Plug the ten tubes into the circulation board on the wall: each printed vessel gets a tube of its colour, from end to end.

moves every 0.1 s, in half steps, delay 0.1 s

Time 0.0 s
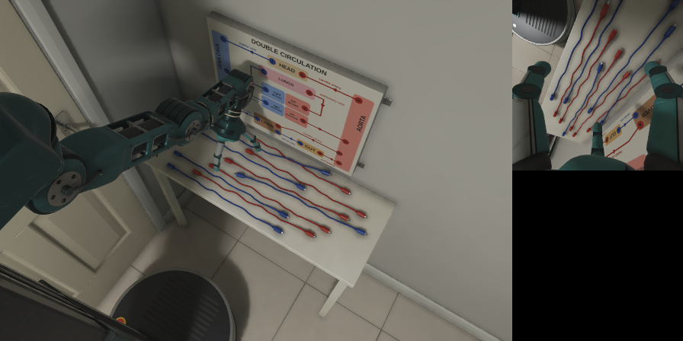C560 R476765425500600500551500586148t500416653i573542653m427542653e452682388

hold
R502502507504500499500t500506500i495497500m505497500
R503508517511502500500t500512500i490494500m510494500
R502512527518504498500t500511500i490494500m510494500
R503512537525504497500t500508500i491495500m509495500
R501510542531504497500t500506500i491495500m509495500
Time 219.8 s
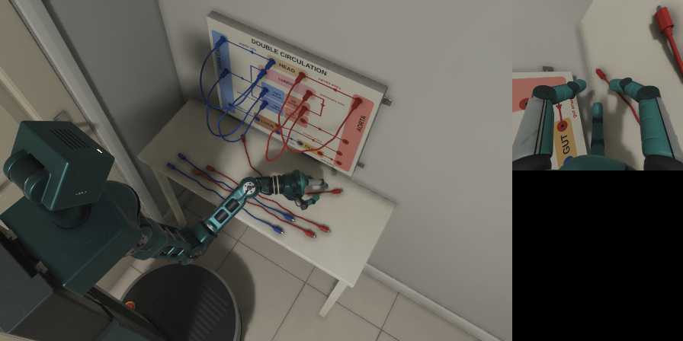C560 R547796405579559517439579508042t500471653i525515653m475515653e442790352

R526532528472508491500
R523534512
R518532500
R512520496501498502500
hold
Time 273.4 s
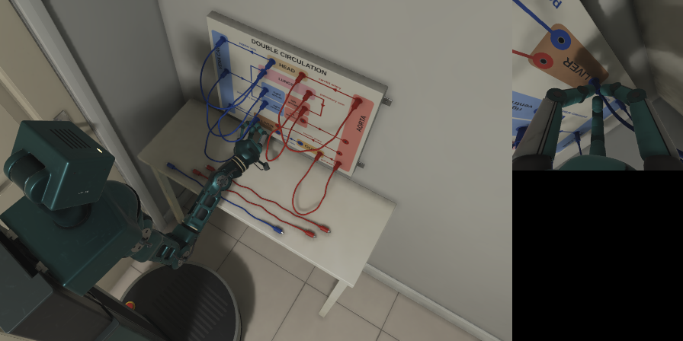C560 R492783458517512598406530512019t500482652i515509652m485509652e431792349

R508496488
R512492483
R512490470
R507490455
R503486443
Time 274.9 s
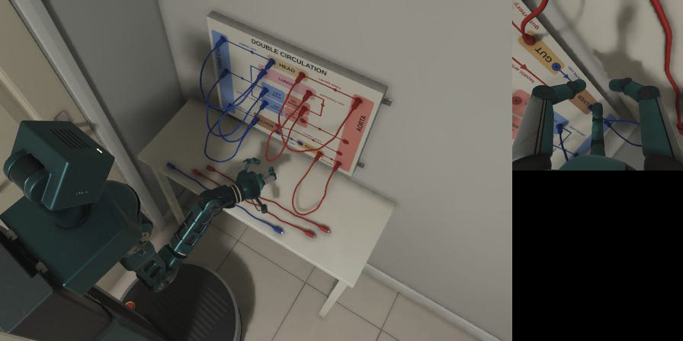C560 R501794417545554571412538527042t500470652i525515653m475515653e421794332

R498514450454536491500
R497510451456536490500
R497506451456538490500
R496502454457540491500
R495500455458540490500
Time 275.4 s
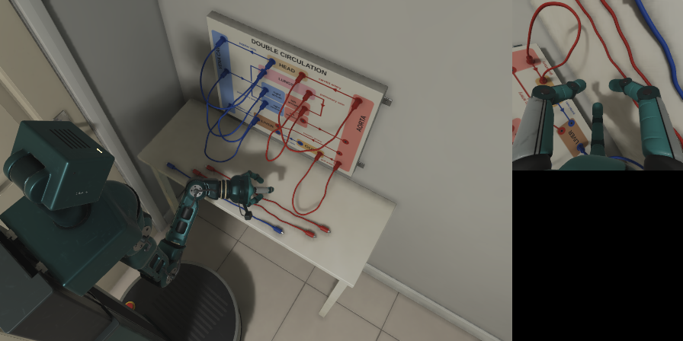C560 R501797403566569531425556535042t500470652i525515653m475515653e423794337

R495502455460540492500
R497502456458542493500
R499504457461542493500
R500508459464538493500
R505518462469532494500
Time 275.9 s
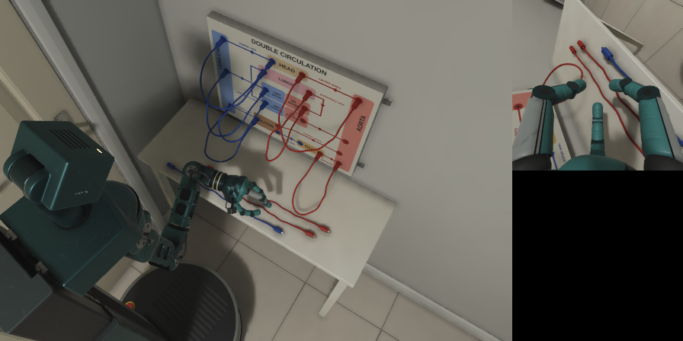C560 R500797389573565478444575535042t500470652i525515653m475515653e427793348

R513528466476524496500
R517534476489512499500
R516534487
R511522494
hold
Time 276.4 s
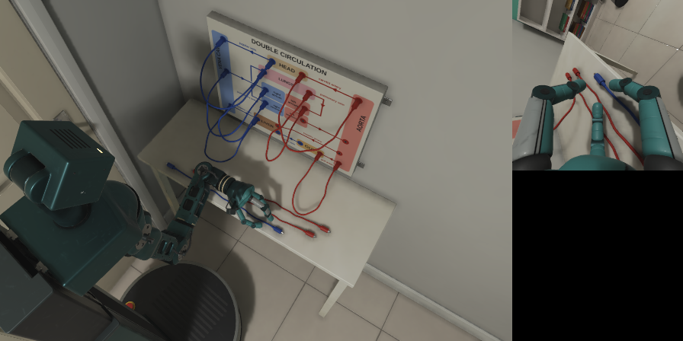C560 R503805381569557455452582531042t500470652i525515653m475515653e429792351

hold
hold
R506504495t500505500i495497500m505497500
R515510490501500502500t500511500i490494500m510495500
R518512488t500503500i496498499m504498499
R518512488t500506498i491495497m509495497
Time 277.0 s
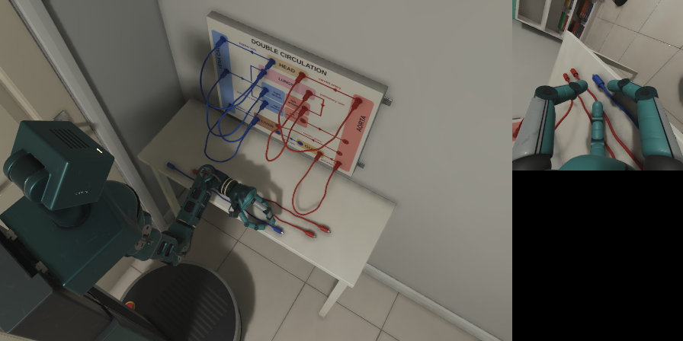C560 R505806380569557455452582531032t500476653i521512653m479512653e429792351

R517514489t500504500i497498500m503498500
R514514491t500503499i497498499m503499499
R511514494t500499501i501501501m499501501
R507514497t500501500i499500500m501500500
R503512497t500504499i495497498m505497498
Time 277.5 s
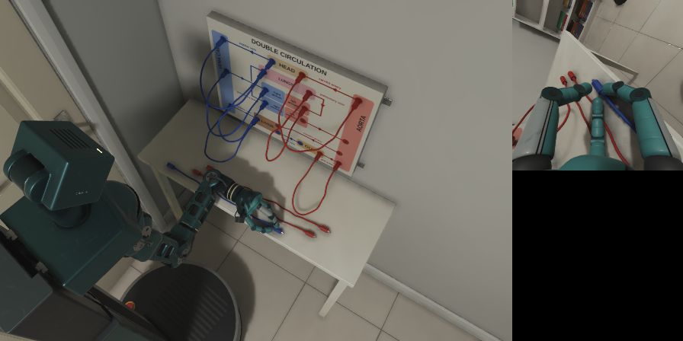C560 R509810377569558456452582531020t500481652i515509651m485509651e430792350

R502510499t500504501i498499501m502499501
R502510499t500503501i498499501m502499501
R502510499t500503501i499499502m501500502
Rt500501499i500500499m500500499
Rt500504497i496498497m504498497
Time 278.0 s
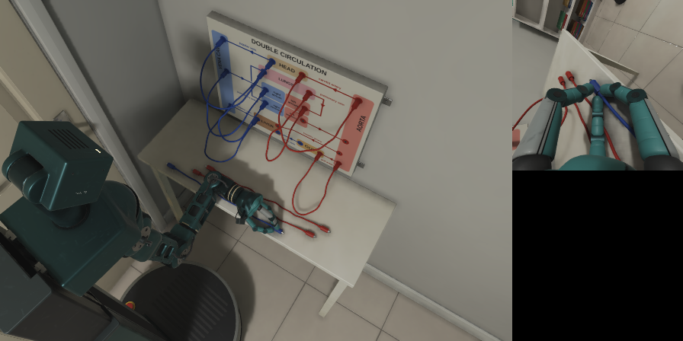C560 R509811377569557456452582531011t500485653i511506652m489507651e430792350

Rm503498498
Rt500503499i496498499m504498499
Rt500503499i495497498m505497498
hold
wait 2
R494488502
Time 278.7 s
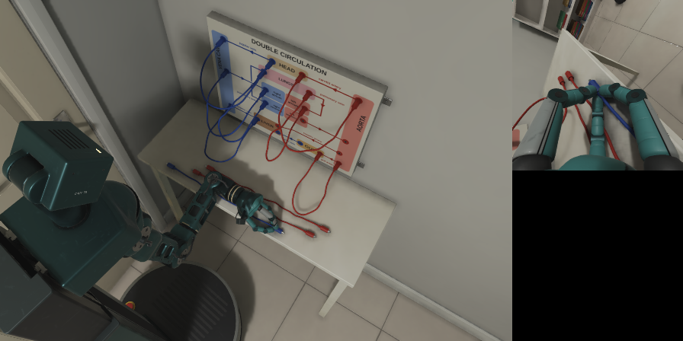C560 R509811377569557456452582531006t500489650i510506650m490506650e430792350

R486468509
R475450520504496502500
R466444528509490505500
R469458528515482509500
R479474525519476510500
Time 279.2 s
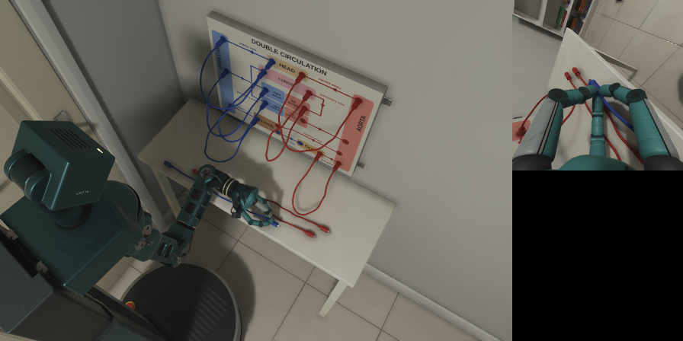C560 R504803381569560460449580532006t500490650i510506650m490506650e429792350

R488486523521472514500
R492490522521472514500
R495494522523472512500
R495496522523472512500
R495496522523472512500
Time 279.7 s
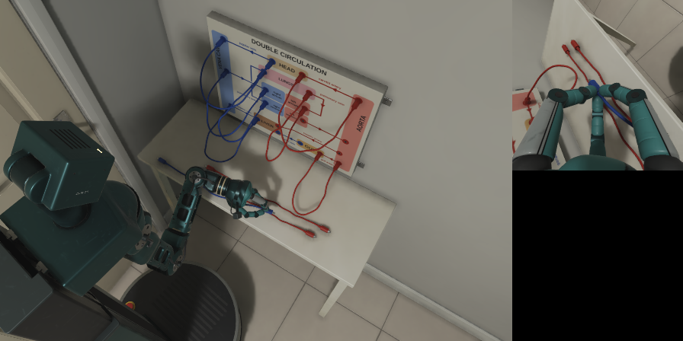C560 R501799389567574494431565531006t500490650i510506651m490506650e425793342

R495496522522472511500
R496496521522474511500
R498496523523474512500
R499496524524472511500
R499498527524472511500
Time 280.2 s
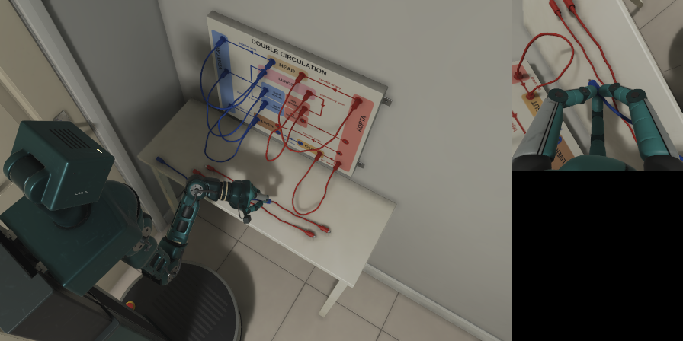C560 R499798395557579522418552525006t500490650i510506651m490506650e423794337

R500496528524474511500
R501496527526474510500
R503496529526474510500
R502494532526474507500
R502490532528474506500
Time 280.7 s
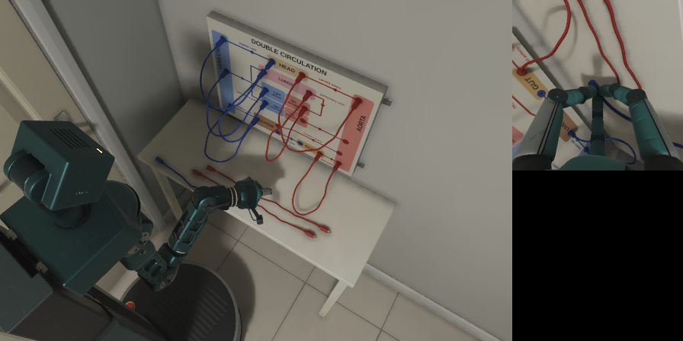C560 R499797403540575552409539514006t500490650i510506651m490506650e421794334

R501490530529476504500
R500490531531478503500
R498488532531478503500
R498486532532480502500
R499484534534482501500
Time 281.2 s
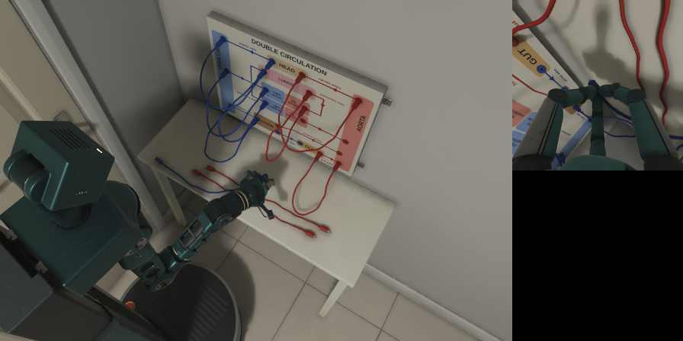C560 R499794413523559578406533503006t500490650i510506651m490506650e421794333

R502484537535482502500
R505482545535484502500
R510482554534484503500
R514482561531486506500
R520486563525490505500
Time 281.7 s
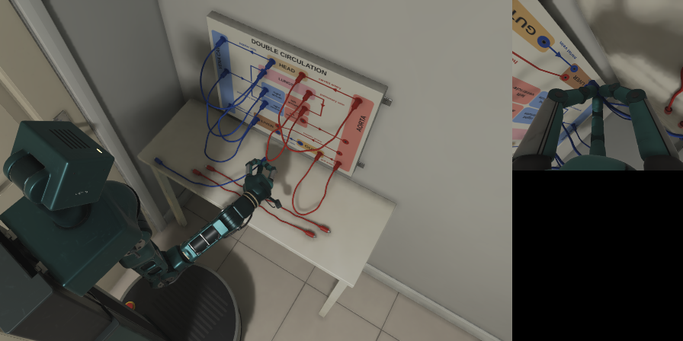C560 R500788426507529596405531497006t500490650i510506651m490506650e427794337

R525494562517492505500
R524502552
R522506536
R514504520
hold
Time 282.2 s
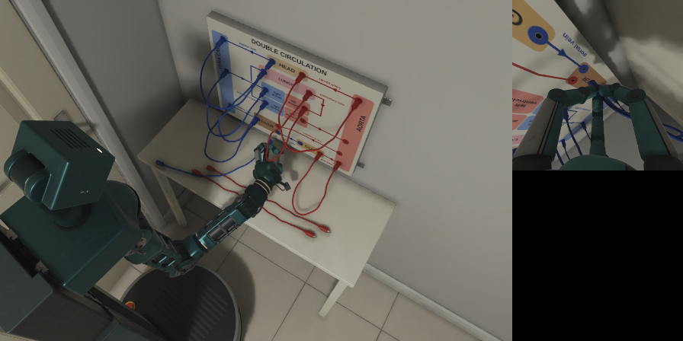C560 R505787439502519598404528496006t500490650i510506651m490506650e435792344

hold
R499502498
hold
hold
R506502508498498501500
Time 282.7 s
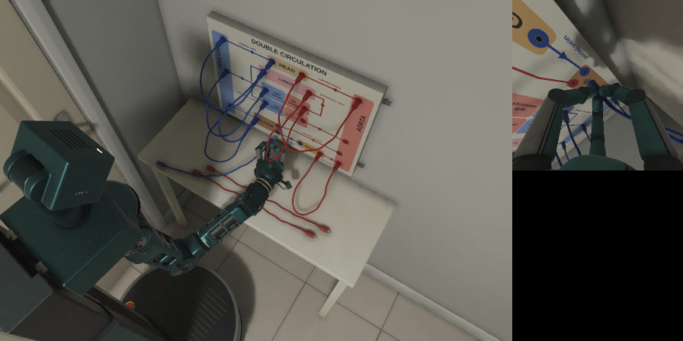C560 R506787440502519598404529496006t500490650i510506651m490506650e436792344

R513502516498494501500
R516500520497492500500
R514500520497494500500
R510500518
R505500516
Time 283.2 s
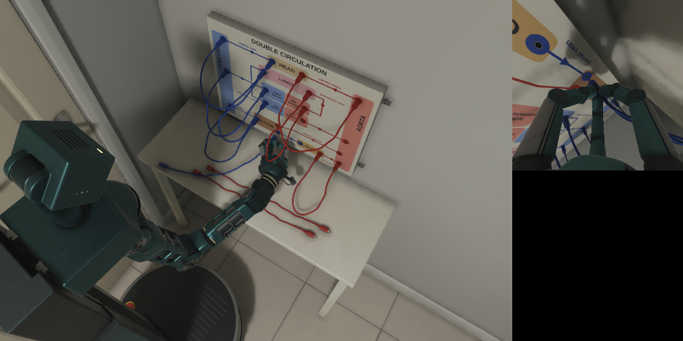C560 R509787444497521598404528491006t500490650i510506651m490506650e441791348

R504498512
R506500511
R508500509t500501500i496498498m504498498
R508500509
R509502514
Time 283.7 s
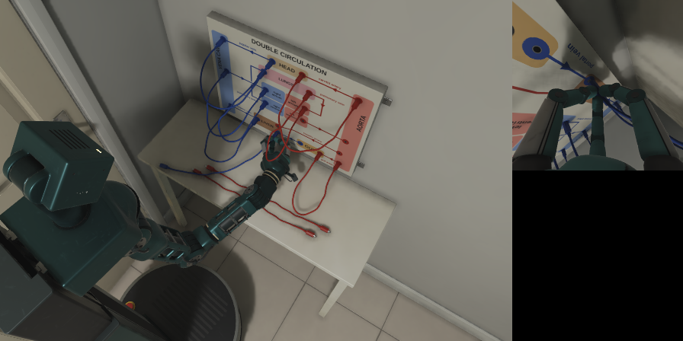C560 R510787447497521598404528491006t500490650i510506650m490506650e443790350

R509502514m504498499
R510500515
R511502520
R512502521
R511504520
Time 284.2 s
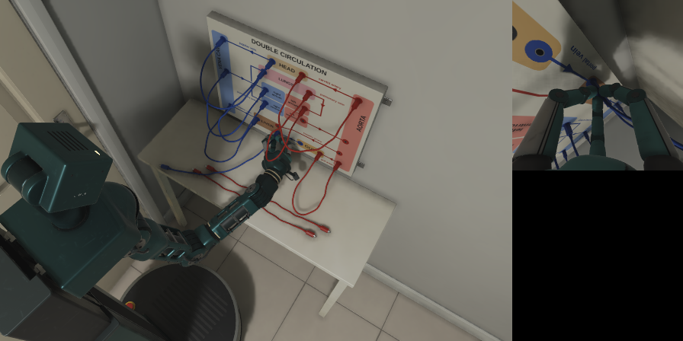C560 R511787448497521598404528491006t500490650i510506650m490506650e444789351

R512504521i496498499
R515504524
hold
hold
R508504516
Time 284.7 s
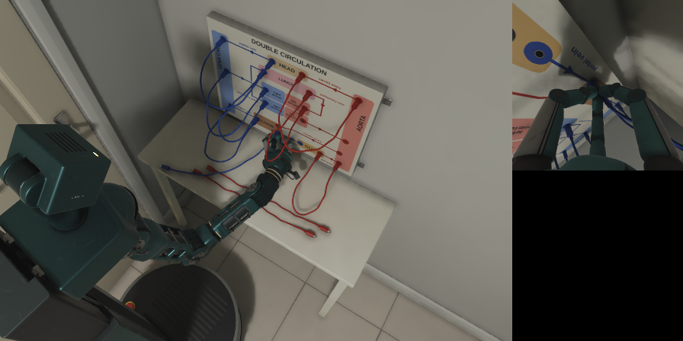C560 R511787448496521598404528490006t500491650i510506650m489506650e445789352

R503502507
R500502503
R496502498
R496502498
Rm505497498
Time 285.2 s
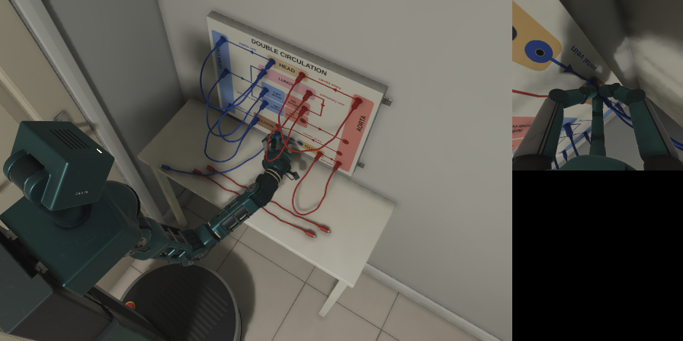C560 R511787448497521598404528491006t500490650i510506651m489506651e444789351

Ri496497498
hold
hold
Rt500501500i497498499m504498498
R500500500t500495501i502501500m499501500
R501500502t500490502i508504501m493504501
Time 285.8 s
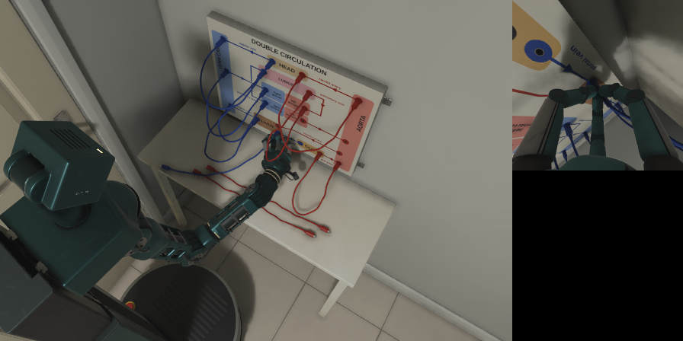C560 R511787448497521598404528491006t500490651i510506651m490506651e443790351

Rt500489501i509505501m492505501
R502500499t500493501i508504501m491505501
R504496492m496502501
R509492482
R514488470
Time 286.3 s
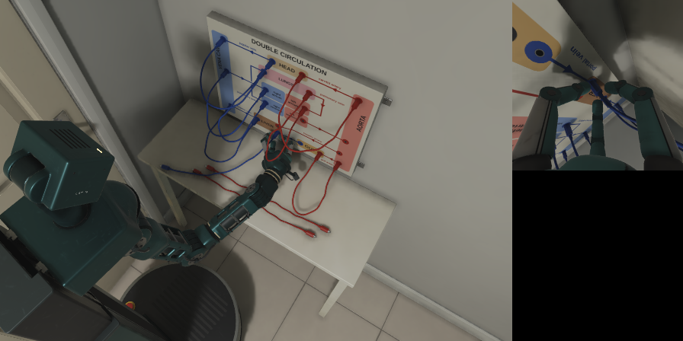C560 R511787447497521598404528491028t500478652i519511652m480511653e444790350

R512486449
R507486430
R495482414499498506500
R481482407500498513500t500497500i502501501m498501500
R462488412500496528500t500493500i506503501m494503500
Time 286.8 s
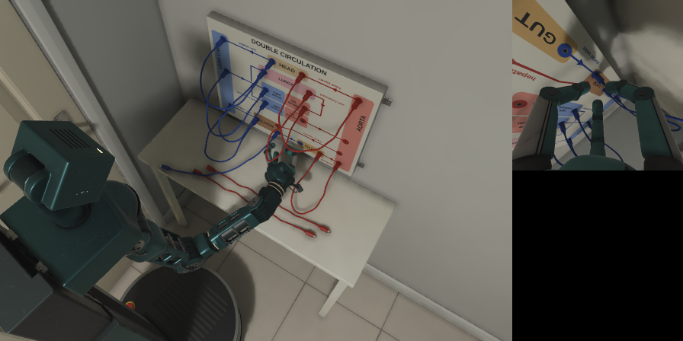C560 R513784432497521598404526491028t500478653i520511652m480511653e441791344

R447496425501496546500i506503500
R441502440503496557500
R444504453504496562500
R448502465504496562500
R450500474504498562500
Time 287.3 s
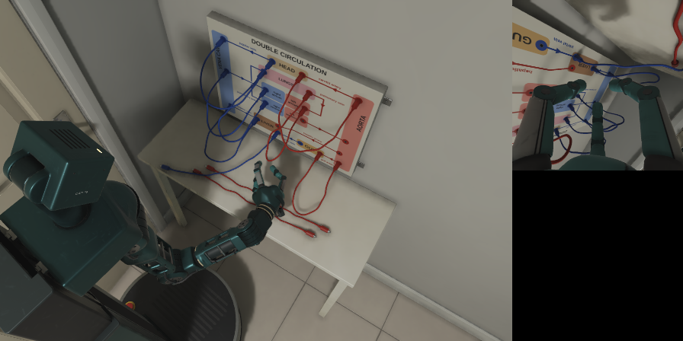C560 R500782413486516598402487488041t500471653i525515652m475514653e431793337

R450500479501498561500
R451498484501498561500
R451494488501500561500
R452492492498500561500
R453492497497500559500
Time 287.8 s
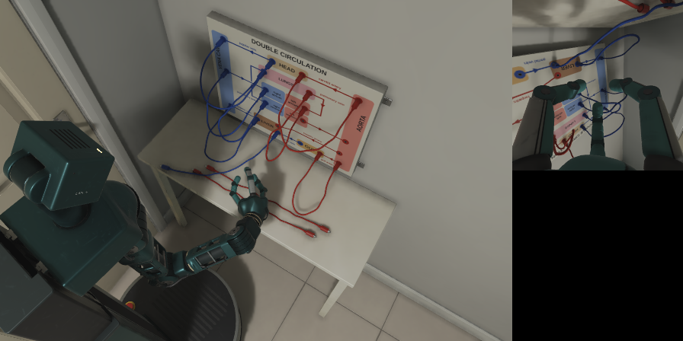C560 R485781407480503598428431488042t500471653i526515652m475515653e424794335

R454490501497498559500
R454490507495498561500
R454490509492500560500
R453490515492500560500
R453492518492500560500
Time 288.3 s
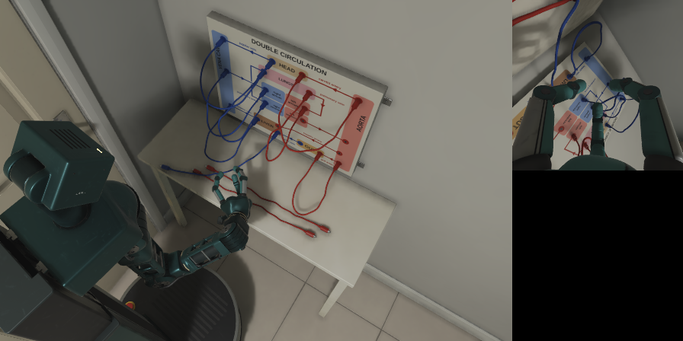C560 R472778408481497598476403492042t500471653i526515652m475515653e422794334

R454494522491500559500
R455494524490500560500
R456496528488502561500
R456498531487504560500
R456500531484504557500
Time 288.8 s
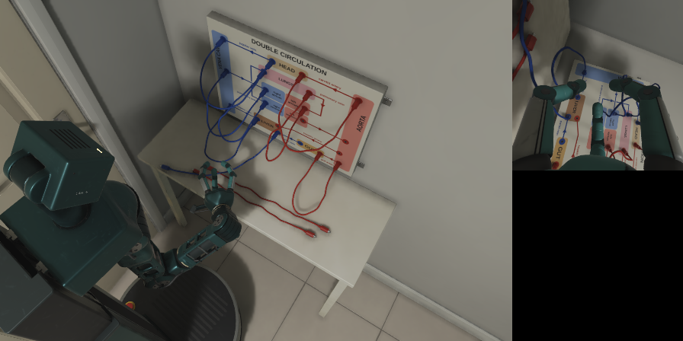C560 R460777415485496599532405501042t500471653i526515652m475515653e421794334

R456502528483504555500
R458502524480504555500
R458502521479504553500
R458502518476504553500
R460504514473504553500
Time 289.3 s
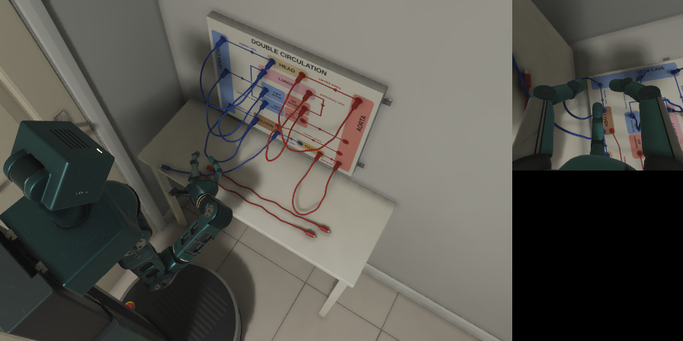C560 R449778421489506599570430512042t500471653i526515652m475515653e421794333

R462506510471504550500
R465510508469504548500
R467512507467502548500
R468514505462502549500
R470516504461500547500
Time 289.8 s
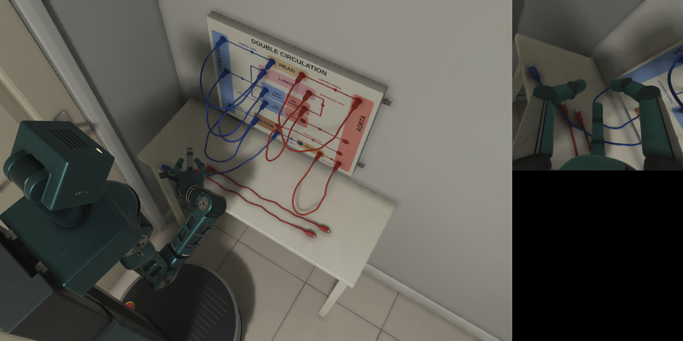C560 R439780424485527595594474522042t500471653i526515652m475515653e422794335

R473518504460498546500
R474522503458498544500
R477524503458498544500
R481524505457496542500
R482526507456496541500
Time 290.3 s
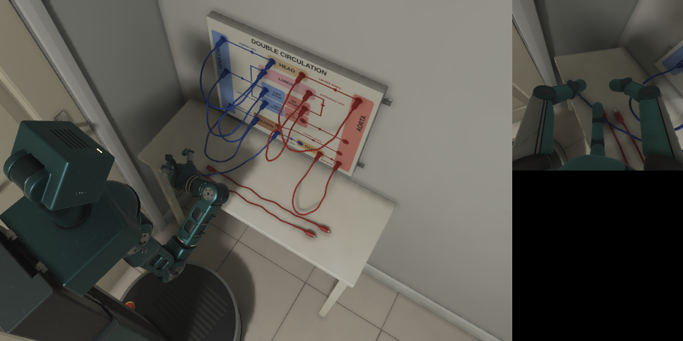C560 R431786425467551580594524523042t500471653i526515652m475515653e427793340

R485528507453496541500
R486528509453496541500
R490528510455496539500
R496528514453498538500
R500524516453498538500
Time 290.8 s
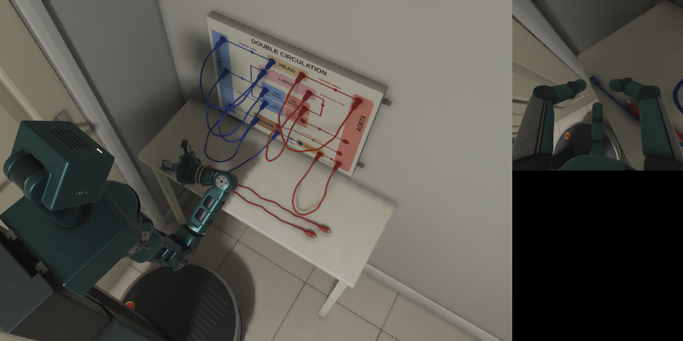C560 R426795426440562550574567505042t500471653i526515652m475515653e435791351

R503522516457498535500
R500524518461498529500
R494530518469498522500
R487534513
R485532507
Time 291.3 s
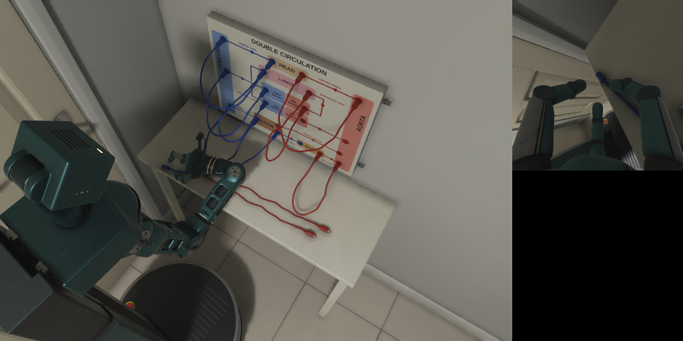C560 R425802430422557527553582479042t500471653i526515652m475515653e440789358

R488520502503502497500
hold
R500500500
hold
R498500501
R490504503
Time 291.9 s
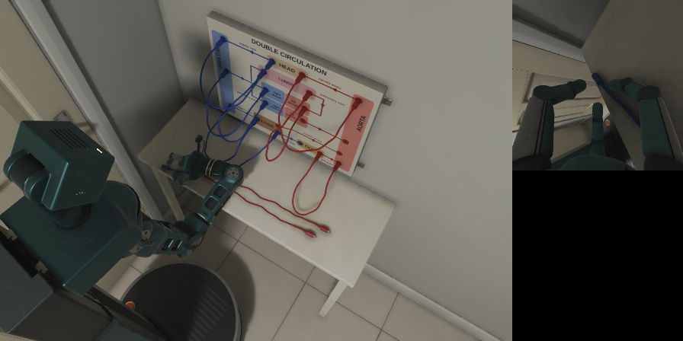C560 R423805431423557528554582480042t500471653i526515652m475515653e438789357

R482510507t500503500i498499500m504498500
R478512508t500505500i496498500
R478512508
R482514507t500502499i497499499m504498498
R485514504502500499500t500506498i493496498m508495497
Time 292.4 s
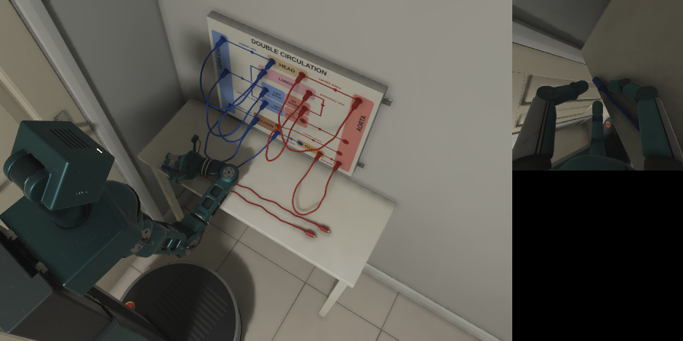C560 R418807433423557528554582480034t500475653i523513652m478513653e437789357

R490514503t500501500i499499500m501500500
R494512502t500499501m498501501
hold
Ri502501501
Rm497502501
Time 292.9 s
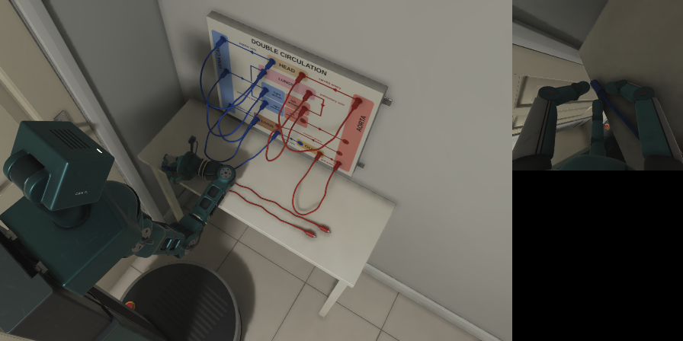C560 R416810433423557529554582481028t500476653i519511652m481511652e436790357

Rm496502501
R498504501t500503500i500500501m500500501
R497506500t500505500i498499501m502499501
R496508501t500505500i497498501
R494512502t500502499i499500500m501500500
R494512502t500505498i495497498m505497498
R496514501t500506497i494497497m506496497
R497516500t500504499i497498499m503498499
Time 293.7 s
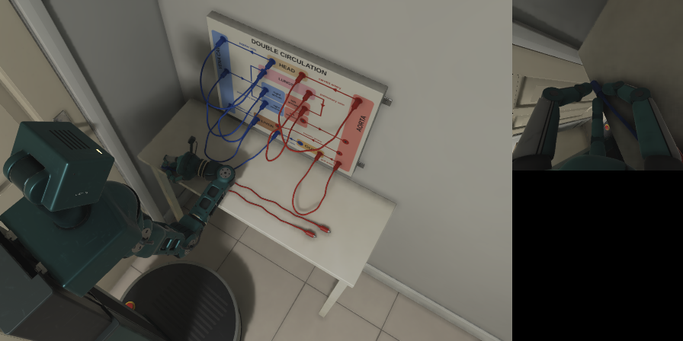C560 R415811434423557529554582481014t500484651i513508650m488507650e436790357

R497512500t500502500i499499500m501499500
Rt500501500
Ri499499500m501499500
Rt500501500
Rt500501500
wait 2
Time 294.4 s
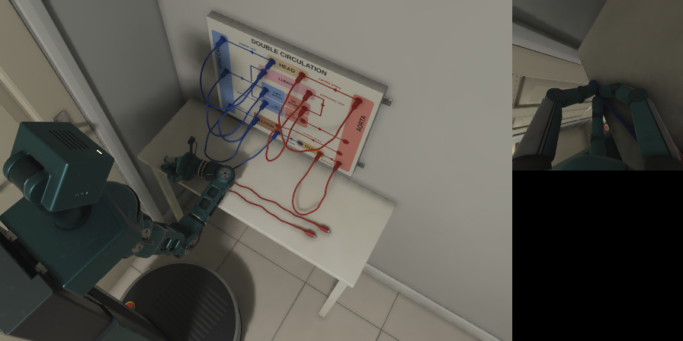C560 R415812434423557529554582481008t500488650i511506649m490506649e436790357

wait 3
R506492498496500501500
R515470493
R530452486503500495500t500501499i497498499m503498499
R541450474510502484500t500502500
R535466474514504479500t500502500
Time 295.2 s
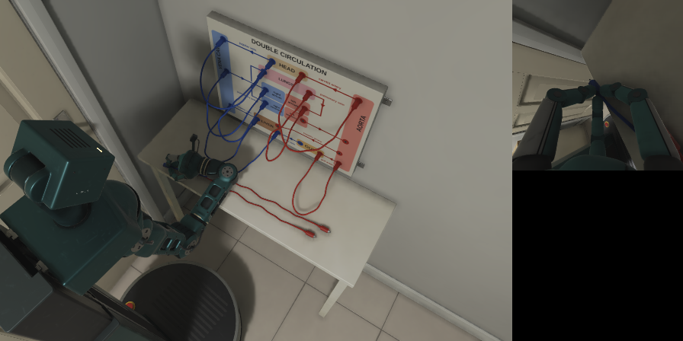C560 R420805432425560530557580481007t500489650i511506650m490506650e436790357

R516486487i496498499m504498499
R503498497502500496500
Rt500502499
Ri495497498m505497498
hold
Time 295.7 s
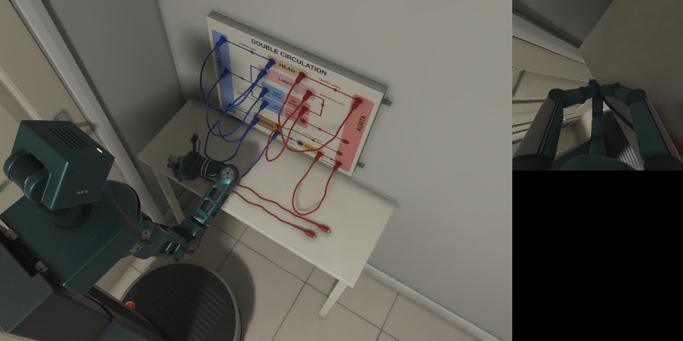C560 R424802429431564534563576484006t500490650i511506651m490506651e436790354

R502498496502500496500
R510496490507504484500t500502499
R518494480516508472500
R526494471520510461500
R532494469520510455500
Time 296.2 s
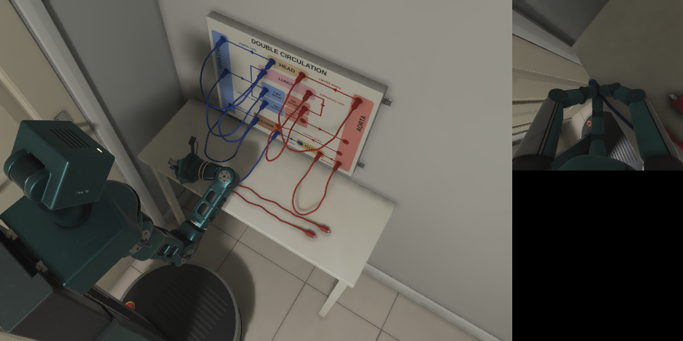C560 R427801426443571541573567487006t500490650i510506651m490506651e435791351

R537494470521510452500
R540496470518512452500
R543496473515512452500
R547496475514510450500
R549496478514510450500
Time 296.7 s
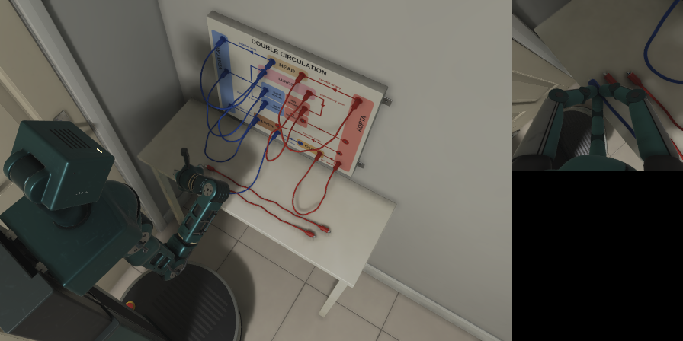C560 R438800419482579559594531487006t500490650i510506651m490506651e428793341

R553496480512510449500
R557496482508508447500
R561496484504506448500
R565494488501504448500
R565494491498500447500
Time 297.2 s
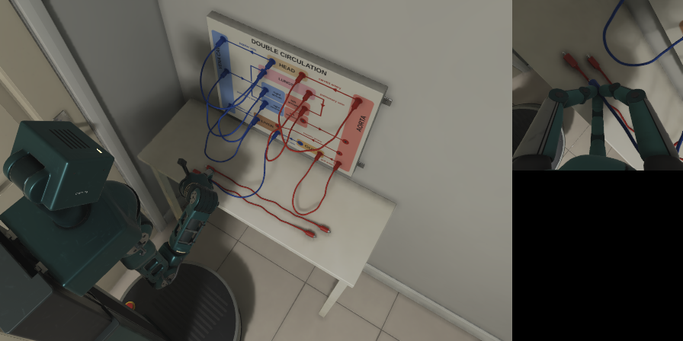C560 R455799414524572565597485481006t500490650i510506651m490506651e423794335

R563494492496498447500
R563492492494498448500
R562488494491496448500
R559486496490496446500
R557484497488494448500
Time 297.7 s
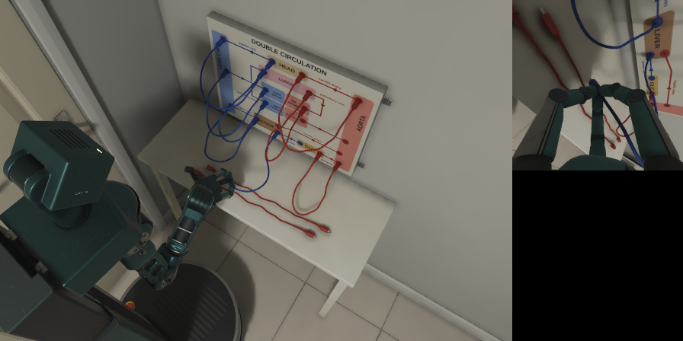C560 R473796412554556563579441486005t500490650i510506651m490506651e422794334

R554482497487494449500
R551482500485494450500
R550482501484496449500
R548480502484494449500
R544482503482494450500
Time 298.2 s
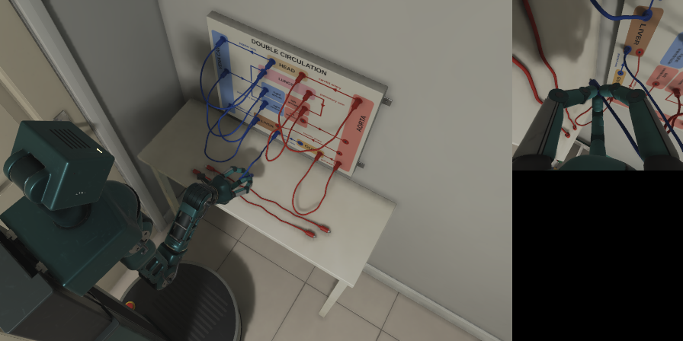C560 R489790412573531561539408501005t500490650i510506651m490506651e422794334

R541482506482494450500
R539482507484494451500
R538482508484494451500
R533482509482494450500
R532482510482494450500
